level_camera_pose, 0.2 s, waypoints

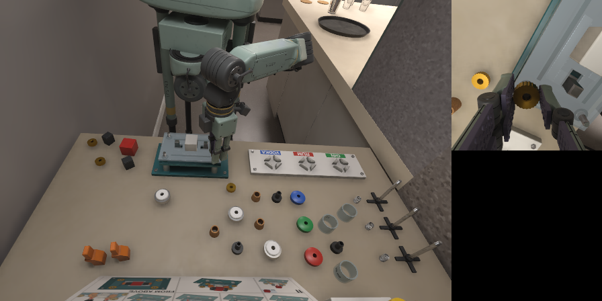R 16 473 435, 0 100 0, -50 0 87, 26. Base. Camera 571, 7 73 68, 100 -9 0
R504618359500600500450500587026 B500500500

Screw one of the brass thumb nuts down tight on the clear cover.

R504618358500600500521500598020
